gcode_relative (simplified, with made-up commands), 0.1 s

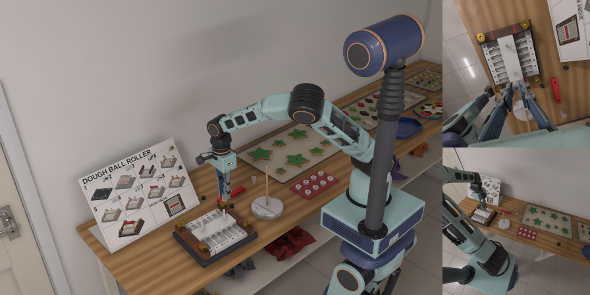R 422 316 184, 1 0 -100, 100 -7 1, 18. Base. Camera -659 1147 1210, 68 -52 -52, -64 -77 -6

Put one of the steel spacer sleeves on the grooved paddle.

G91 G1 X0.0 Y2.3 Z-7.3 A0.0 B0.0 C0.0 S8.1
